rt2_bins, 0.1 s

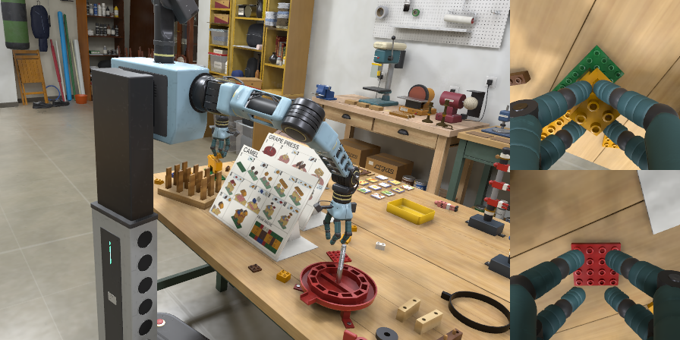R 317 -547 858, 0 0 -100, 60 80 0, 16, tips 19 -16 131, 19 16 131, -19 16 131, -19 -17 131. L 582 218 904, 0 0 -100, -96 -27 0, 0, tips 19 6 130, 19 -10 130, -19 -15 130, -19 15 128. Base. Camera -847 -1072 1501, 75 57 -33, 62 -78 7

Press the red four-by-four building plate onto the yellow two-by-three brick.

0 128 129 129 128 128 128 217 128 128 128 128 128 128 128 128 128 128 128 128 128 129 128 128 128 128 255 128 128 128 128 128 128 128 128 128 128 128 128 128 128 128
